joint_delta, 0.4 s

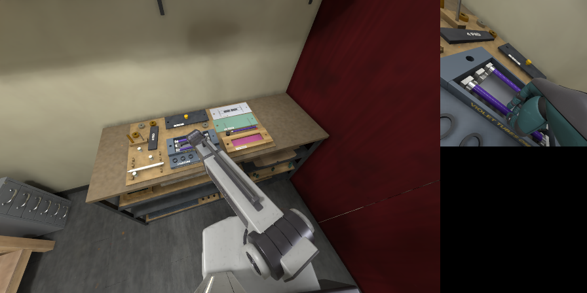R joints -27 79 71 -13 -44 22, 633 284 883, 0 0 -100, 98 20 0, 3, tips 15 40 120, 23 59 122, 6 57 121, -8 30 75, -18 32 67. Torso joints 687. Base. Camera 23 163 1658, 60 -6 -80, -9 -100 0

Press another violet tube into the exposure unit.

R502512496506485493499t500500500i500501500m500501500r500500500l501500500 T499 B500500500
